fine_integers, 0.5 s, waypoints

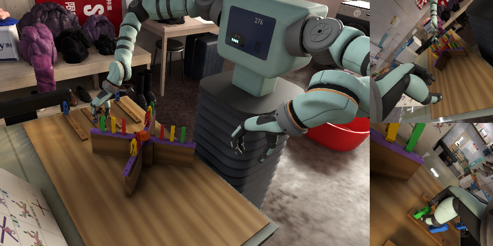R 471 -316 79, 0 0 -100, 100 0 0, 14, tips 12 21 105, 13 58 105, 5 36 62. L 417 336 341, 0 -1 -100, -34 94 -1, 31, tips 12 -18 104, 18 -61 105, 4 -62 105. Base. Camera 831 577 703, -56 -62 -55, -78 62 9
47134,-31639,7936,-22200,-22171,-4,1378,1237,2062,10479,1294,5777,10533,547,3622,6219,41672,33616,34088,5395,-30898,98,3085,1205,-1775,10445,1810,-6079,10514,356,-6159,10499,0,0,0

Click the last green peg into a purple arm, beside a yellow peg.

47138,-31680,6981,-22199,-22188,-10,0,1274,2995,10355,1335,4930,10417,545,3630,6238,41683,33618,34071,5394,-30898,106,3083,1217,-1754,10446,1808,-6011,10509,358,-6165,10495,2,-3,-3
